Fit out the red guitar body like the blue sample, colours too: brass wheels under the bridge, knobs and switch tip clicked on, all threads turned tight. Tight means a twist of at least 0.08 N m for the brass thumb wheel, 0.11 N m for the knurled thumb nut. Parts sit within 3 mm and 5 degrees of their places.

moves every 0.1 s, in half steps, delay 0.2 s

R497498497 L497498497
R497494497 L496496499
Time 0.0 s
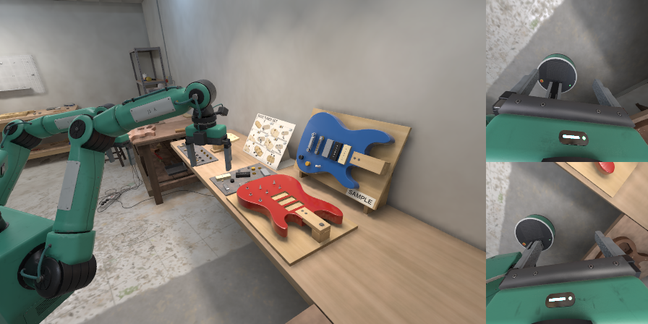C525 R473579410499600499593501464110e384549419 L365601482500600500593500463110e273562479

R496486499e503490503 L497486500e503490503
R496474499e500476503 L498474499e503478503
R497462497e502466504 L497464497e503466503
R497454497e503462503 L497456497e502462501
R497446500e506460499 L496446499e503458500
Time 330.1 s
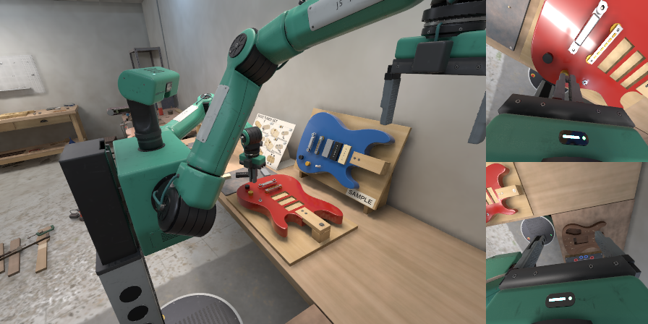C525 R570534334499600500549500413110e508504397 L509634478500600501580500440008e456557552

L511512465
L503514484
L498512496
hold
hold
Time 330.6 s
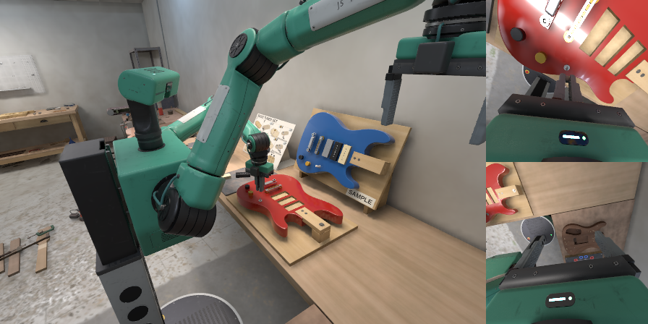C525 R570534334499600500549501413110e508504397 L514636464500600500580500440008e469558542

hold
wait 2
L497500503
hold
L496498502
hold
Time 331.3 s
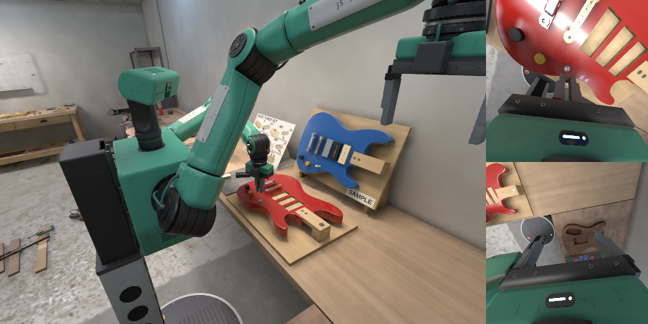C525 R570534334499600500549501413110e508504397 L514637464500600500580500440008e469559542

L497498500
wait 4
L497510500
L497522500
L498530499500500497500
L498530499e507512498
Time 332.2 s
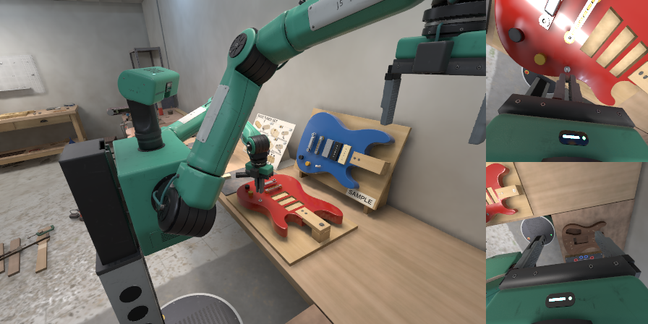C525 R570534334499600500549501413110e508504397 L514638464500600500580500440008e469559542

L497522500
L497512500500500500500
L497508500
L497506500
hold
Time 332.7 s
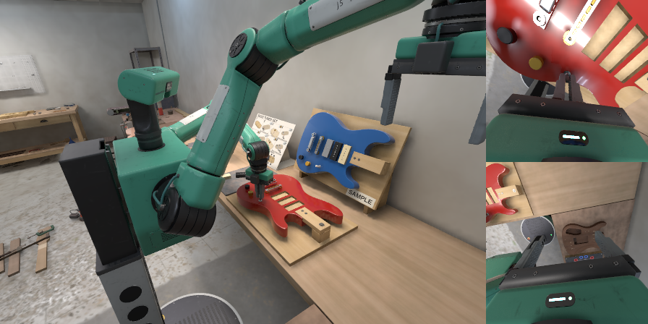C525 R570534334499600500549501413110e508504397 L514644464501600500580499440008e470562542

L497500500
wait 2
L498502499
L498506499
L497508500
L497512500
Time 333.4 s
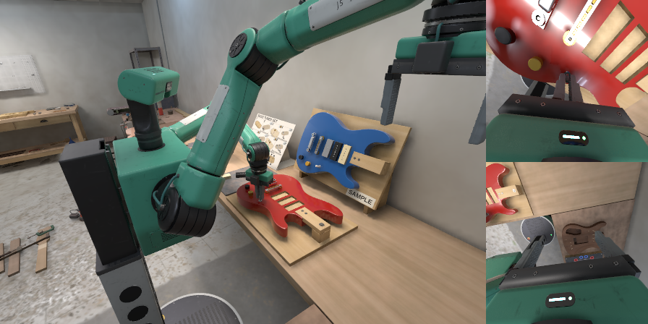C525 R570534334499600500549501413110e508504397 L514646464501600500580499440008e471563542

L497514500
L497518500
L497522500
L497526500
hold
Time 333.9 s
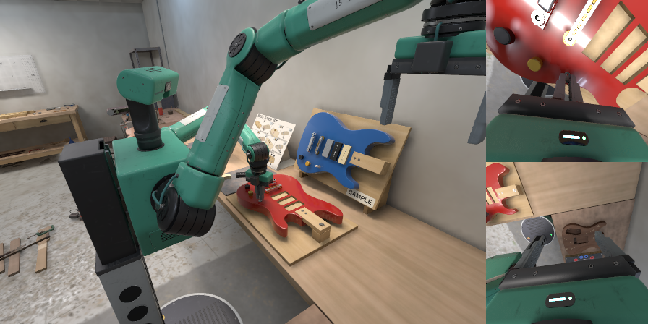C525 R570534334499600500549501413110e508504397 L514646464502600501580499440008e471563542

hold
hold
hold
L497510500
L497498500
L498496499
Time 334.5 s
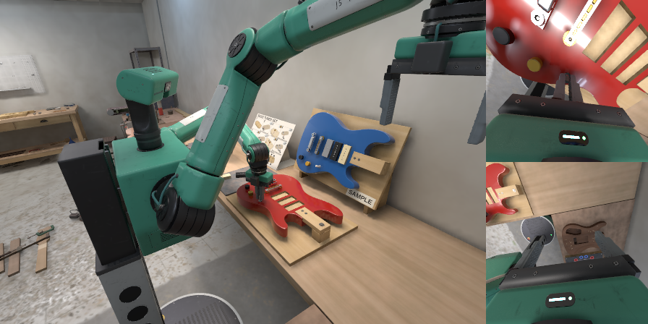C525 R570534334499600500549501413110e508504397 L514646464502600501580499440008e471564542

hold
hold
hold
L498496499500500500511
hold
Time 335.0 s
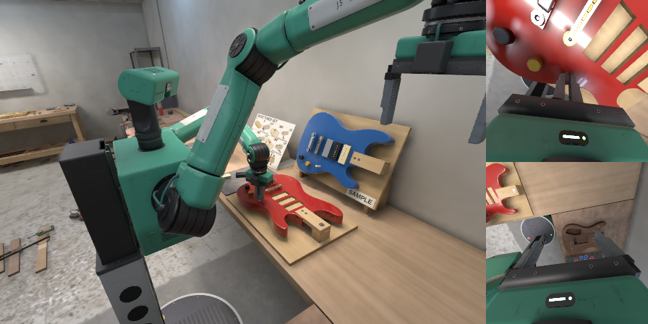C525 R570534334499600500549501413110e508504397 L514646464501600500580500440008e471564542

hold
L497498500
hold
hold
L497486500
L496472502
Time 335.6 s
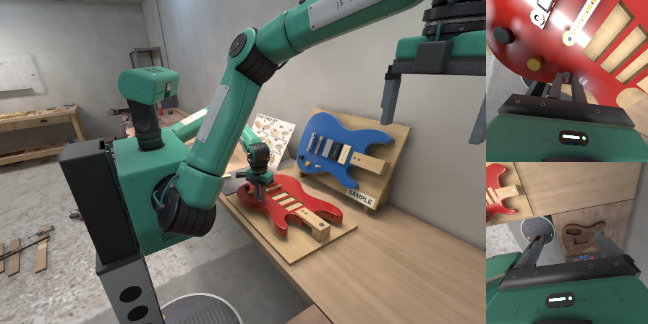C525 R570534334499600500549501413110e508504397 L514646464501600501580500440019e471563542

L490466515500498500500
L482468532500494500500
L467478556500484500500e446482541
L456488575498476499500
L449494587498472499500
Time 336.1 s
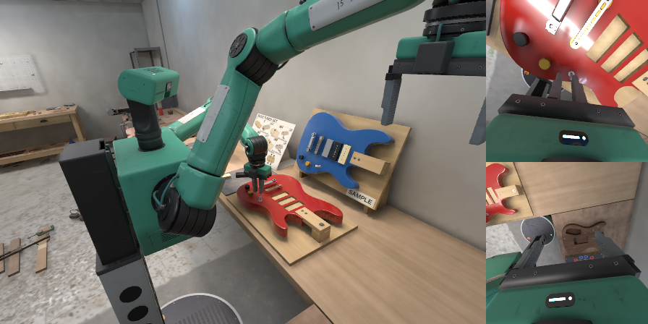C525 R570534334499600500549501413110e508504397 L512639469501600500582500442019e467560545

L445498592500470500500
L446498593502470501500
L448498592502470501500e397504550
L446500590500470500500e393506541
L446498590500470500500
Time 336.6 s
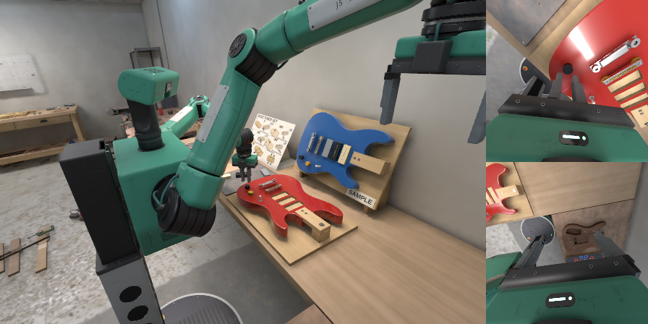C525 R570534334499600500549501413110e508504397 L498638493501600500594499467019e442560561

L448498592502470501500
L448500592502470501500
L446504590500470500500e391526516
L446508590500470500500
L449512590502470501500
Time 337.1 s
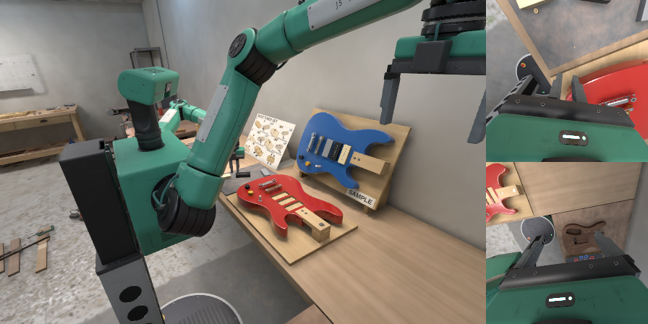C525 R570534334499600500549501413110e508504397 L484638519501600500600499495019e412565571

L450516589502470501500
L450520586502472501500
L452522583502472501500
L461526566500476500500
L473534545500482500500
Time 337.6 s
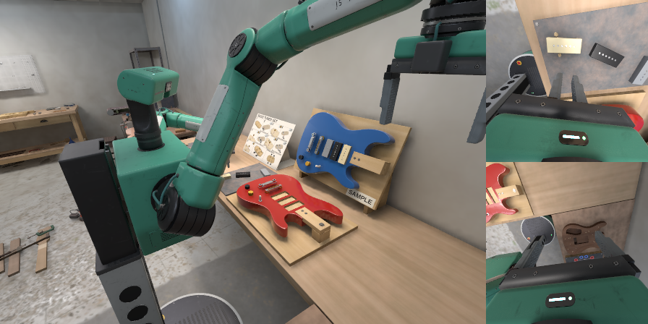C525 R570533334499600500549500413110e508504397 L471643543501600500598499522019e384575571

L487538523503490500500e491508498
L495538506503496500500e504500501
L498528499
L500516497
L500506497500500500500
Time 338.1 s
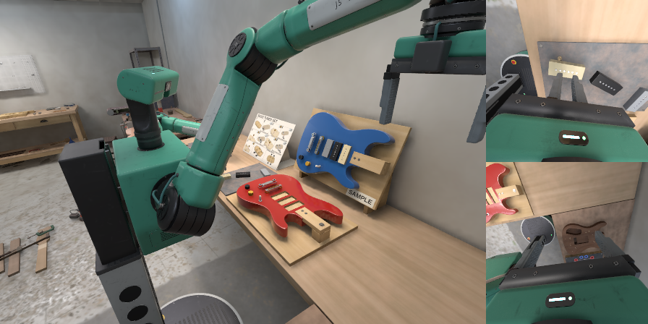C525 R570534334499600500549500413110e508504397 L466653552501600500594499533019e375580570

hold
hold
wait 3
L499496494
hold
L500498497
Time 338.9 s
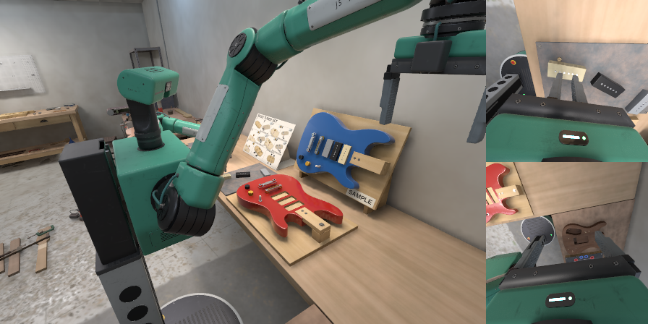C525 R570533334499600500549500413110e508504397 L466654552501600500594499533019e376580570

hold
hold
L500498497500500500540
L500498497500500500540
L500498497500500500540
L498498499500500500540
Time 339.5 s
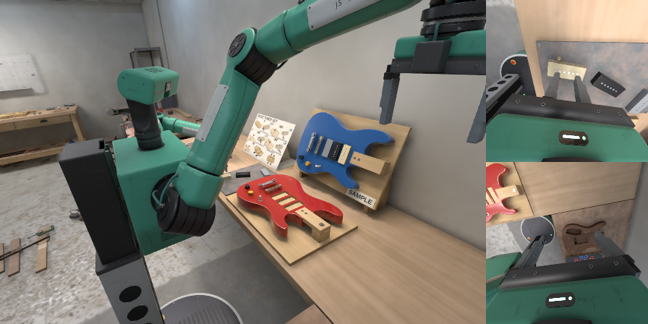C525 R570533334499600500549500413110e508504397 L466654552501600500594499533040e376580570

L498498499500500500530
hold
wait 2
L500504497
L497514497500498500500
L497524497
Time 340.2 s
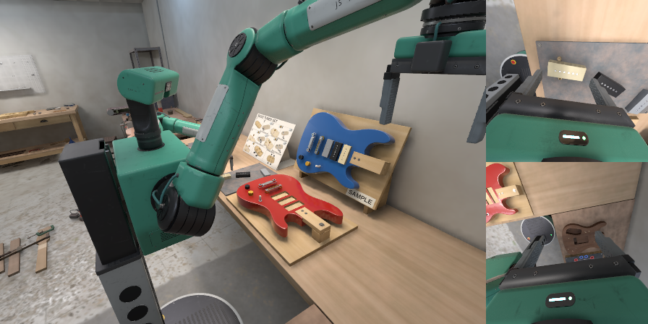C525 R570533334499600500549500413110e508504397 L466654552501600500594499533098e376580570

L497530497
L498528499
L498518499
L500508497
hold
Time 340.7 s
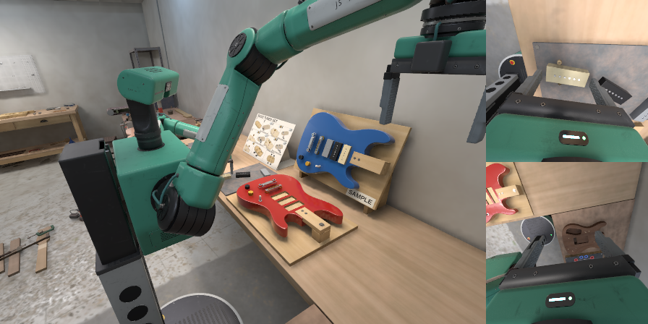C525 R570533334499600500549500413110e508504397 L466661552501600500594499534098e377581570

hold
L498498499503500500460
L498498499503500500460
L498498499500500500460
L500498497500500500490
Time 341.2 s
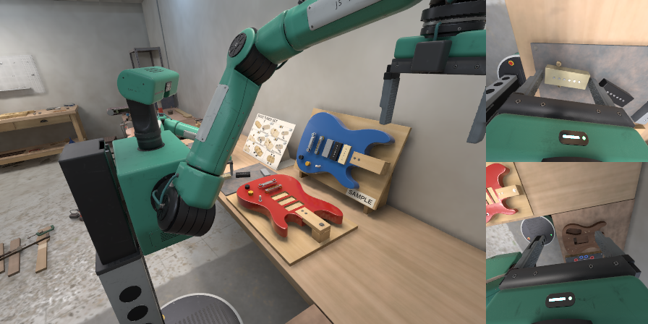C525 R570533334499600500549500413110e508504397 L466662552501600501594499534086e378582571

L500498497500500500490
L498498499500500500490
L498498499
hold
hold
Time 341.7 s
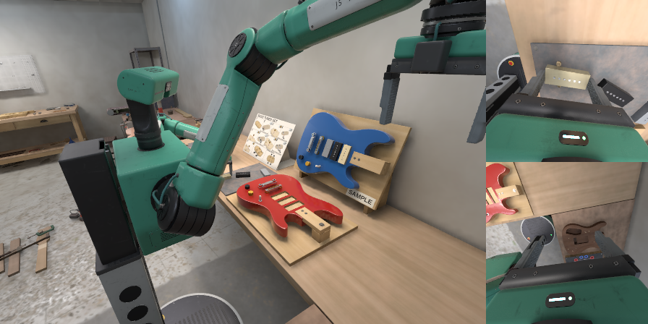C525 R570534334499600500549500413110e508504397 L466662552501600500594499534085e378582571

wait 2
L500482497
L501466496
L507450488
L515442476
L536438457500498500500
L550442440500496500500
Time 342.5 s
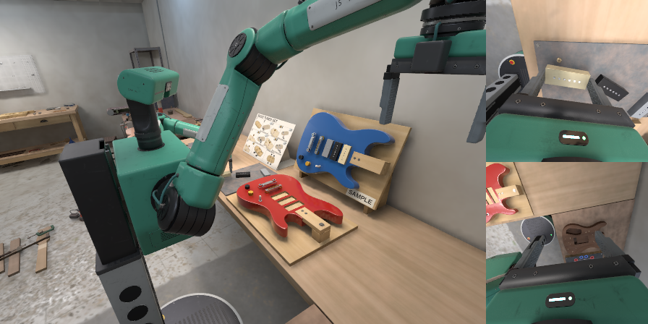C525 R570533334499600500549500413110e508504397 L466656551501600500594499534085e377581570

L559446429500496500500
L562450424500496500500e594454505
L562454422500496500500e599450499
L562458422e602456493
L563468420498496499500e604464487
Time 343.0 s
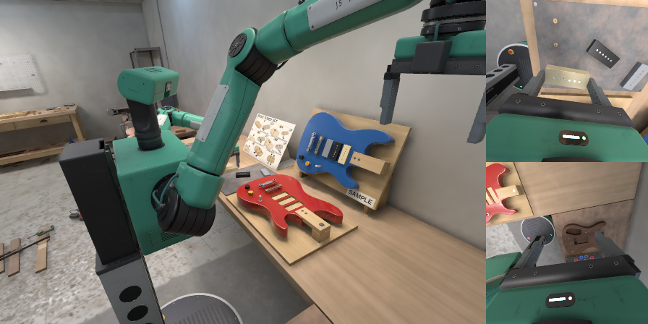C525 R570534334499600500549500413110e508504397 L480642536501600501593499537085e395572572

L566478420e610468480
L568488418500496500500
L569494417
L569496417500496497500
L566496417e602482455
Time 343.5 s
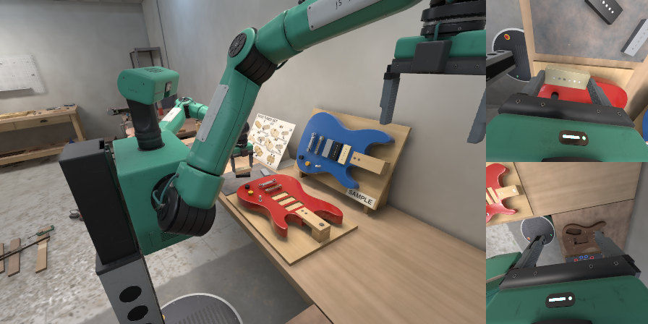C525 R570534334499600500549500413110e508504397 L497635514500600500591500540085e424562568

L566496417500498500500
L568496418500496500500
L568496418
L568496418498496499500
L568498418e584500432
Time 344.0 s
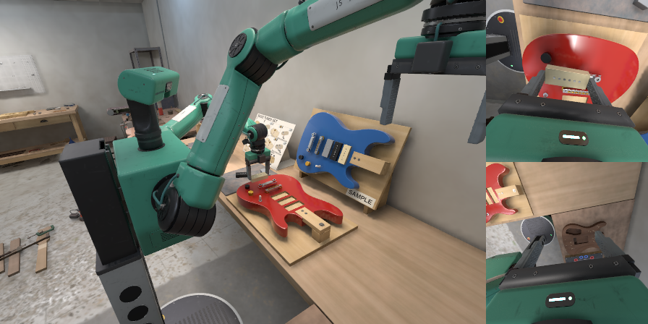C525 R570534334499600500549500413110e508504397 L516634491500600501590500543085e452558555

L566498417500496497500
L565496419
L566496420501496498500
L564498423
L559500429498498499500
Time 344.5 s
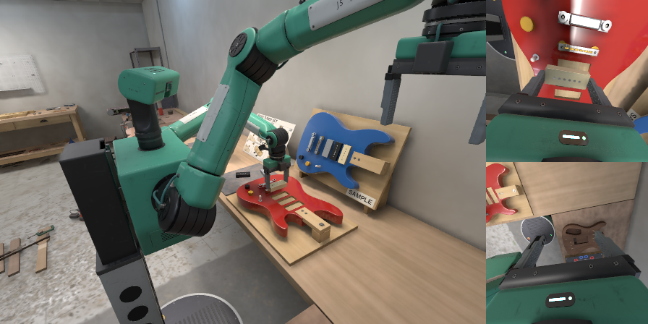C525 R570534334499600500549501413110e508504397 L535634469500600500589499546085e474559537

L542508449498498499500
L524514471
L509514489
L501510498
L497504500
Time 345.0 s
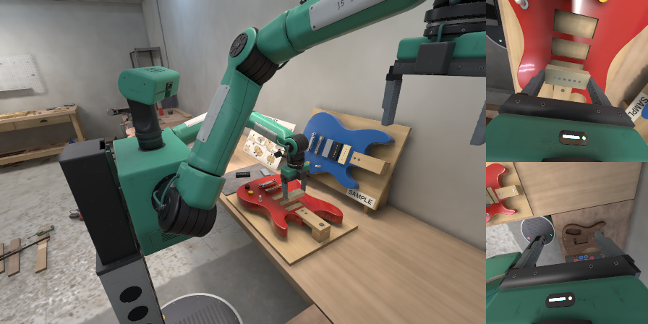C525 R571534333499600500549501413110e508504397 L549636452500600500588499548085e487562520

L496500502
hold
hold
hold
hold
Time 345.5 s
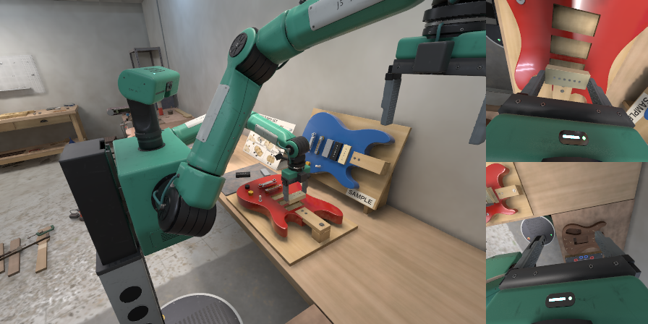C525 R570534334499600500549501413110e508504397 L549638452501600500588499548085e488563520

hold
L495498503
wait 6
L497502500e501498496
L497510500
L497520500
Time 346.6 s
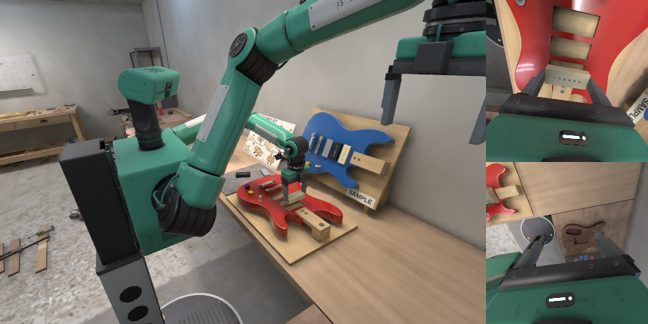C525 R570534334499600500549501413110e508504397 L549638452501600500588499548085e487563520

L496526502
L496524502
L497518500
L497514500
L497510500
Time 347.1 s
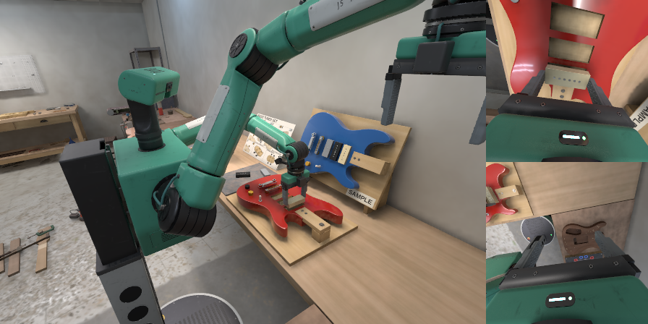C525 R570534334499600500549501413110e508504397 L549643453501600500588499548085e488565520

L497506500
L497506500
hold
hold
hold
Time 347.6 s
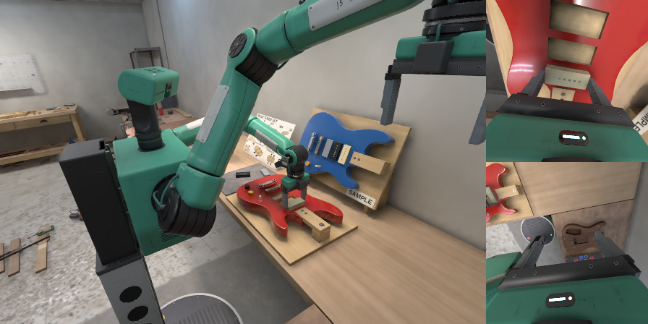C525 R570534334499600500549501413110e508504397 L549647452501600500588499548085e489567519

hold
L499502502
L499508502
L499508502
hold
hold
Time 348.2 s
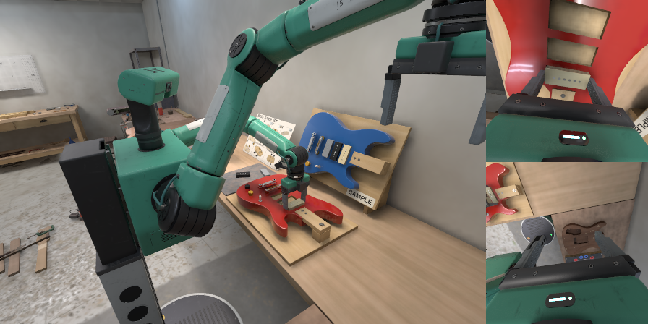C525 R570534334499600500549501413110e508504397 L549648452501600500588499548085e489568519

L499500502500500500510
hold
hold
hold
L494498501
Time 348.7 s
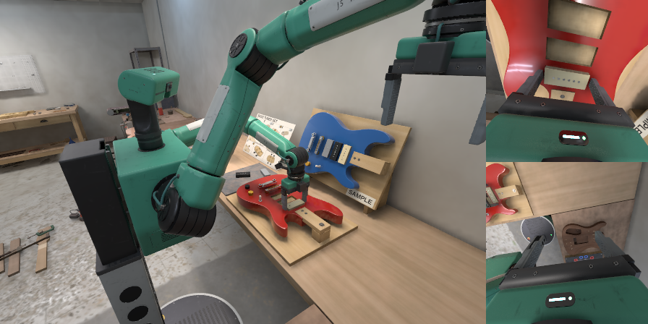C525 R570534334499600500549501413110e508504397 L549649452501600500587499548095e489568519

hold
hold
hold
L497484500500500500503
L496470502
L494458508
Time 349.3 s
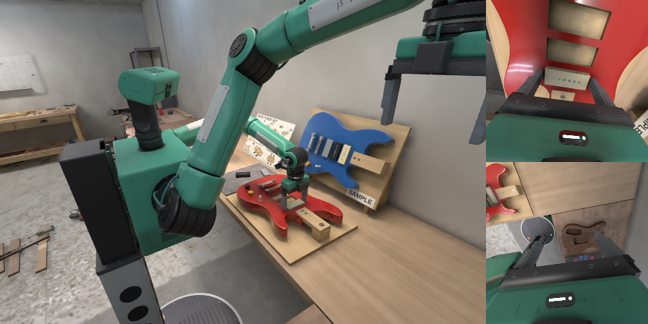C525 R570534334499600500549501413110e508504397 L549649452501600500588499548095e489568519

L488454518500504500500
L476464542500506500500
L464478566500508500500
L455490582500512500500
L450496589500512500500e443494572
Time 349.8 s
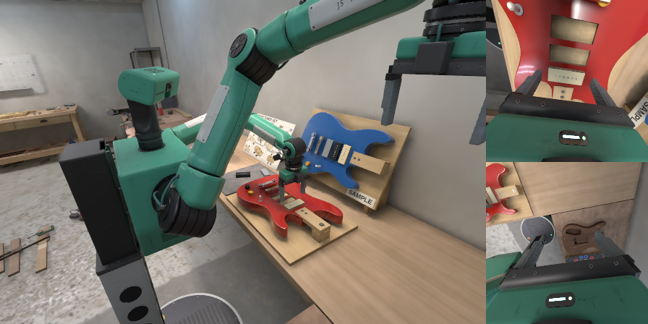C525 R570534333499600500549501413110e508504397 L547639457501600501589499546098e485563524

L449498590500512500500e439496571
L449496590500512500500e434502570
L448498592500512500500e430502566
L449498593500512500500e430506559
L450498591502514501500e427506557
